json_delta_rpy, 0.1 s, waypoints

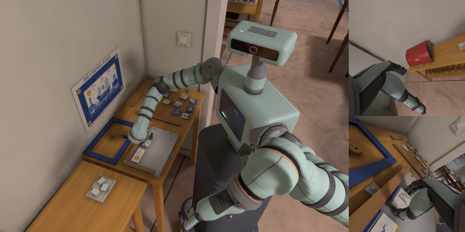R 374 -293 25, -1 0 -100, -64 -77 1, 45, tips 13 11 104, 18 67 105, 3 68 105. L 378 415 575, 0 0 -100, -100 0 0, 81, tips 13 10 103, 18 -89 104, 3 -90 105. Base. Camera 511 601 1092, -23 -68 -70, -95 31 0

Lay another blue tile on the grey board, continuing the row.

{"right": {"position": {"x": 1.2, "y": -1.0, "z": -1.0}, "rotation": {"roll": -0.2, "pitch": -0.2, "yaw": -0.6}, "grip": 0.38, "thumb": {"thumb_x": 1.7, "thumb_y": 21.5, "thumb_z": -4.0}, "index": {"index_x": -0.5, "index_y": -14.6, "index_z": -2.1}, "middle": {"middle_x": 0.0, "middle_y": -7.5, "middle_z": -1.3}}, "left": {"position": {"x": 0.2, "y": -0.1, "z": -0.1}, "rotation": {"roll": 0.0, "pitch": 0.1, "yaw": 0.0}}, "base": {"forward": 0.7, "left": 0.1, "turn_left": 0.0}}
